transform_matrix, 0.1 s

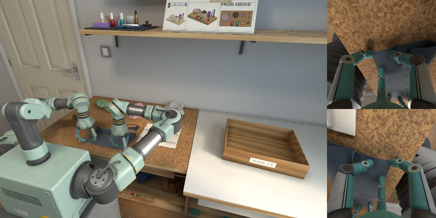R 390 -98 15, 0 0 -100, -97 26 0, 44, tips 0 -30 147, 26 15 147, -26 15 146. L 399 116 15, 0 0 -100, 97 26 0, 44, tips 0 30 146, 26 -15 146, -26 -15 146. Base. Camera -306 -514 666, 85 22 -47, 26 -97 1
right matrix: -0.258 -0.966 0.003 0.390 -0.966 0.258 -0.004 -0.098 0.003 -0.004 -1.000 0.015; gripper: 0.044; thumb: 0.000 -0.030 0.147; index: 0.026 0.015 0.147; middle: -0.026 0.015 0.146
left matrix: -0.257 0.966 0.002 0.399 0.966 0.257 -0.001 0.116 -0.001 0.002 -1.000 0.015; gripper: 0.044; thumb: 0.000 0.030 0.146; index: 0.026 -0.015 0.146; middle: -0.026 -0.015 0.146
base: 0.000 0.000 0.000

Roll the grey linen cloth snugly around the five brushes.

right matrix: -0.256 -0.967 0.000 0.391 -0.967 0.256 -0.003 -0.097 0.003 -0.001 -1.000 0.011; gripper: 0.022; thumb: 0.000 -0.019 0.143; index: 0.014 0.008 0.142; middle: -0.014 0.008 0.142
left matrix: -0.257 0.966 0.002 0.400 0.966 0.257 -0.001 0.115 -0.001 0.002 -1.000 0.012; gripper: 0.020; thumb: 0.000 0.019 0.143; index: 0.012 -0.007 0.141; middle: -0.012 -0.007 0.141
